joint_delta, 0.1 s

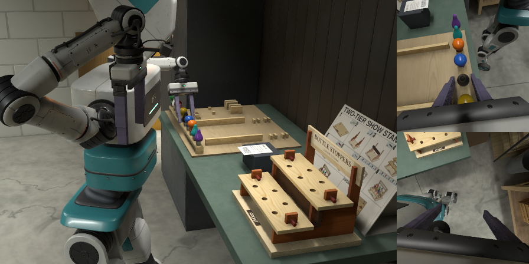R joints 28 121 28 121 150 -115 46, 179 -320 372, 0 0 -100, 0 -100 0, 128. L joints 94 130 -97 93 117 -92 -103, 144 569 68, 21 -46 -86, -91 -41 0, 49. Torso joints 386. Base. Camera 504 -1326 786, -15 92 -37, 99 17 2

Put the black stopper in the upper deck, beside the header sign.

R499500500500500500500500 L500500500500500500500451
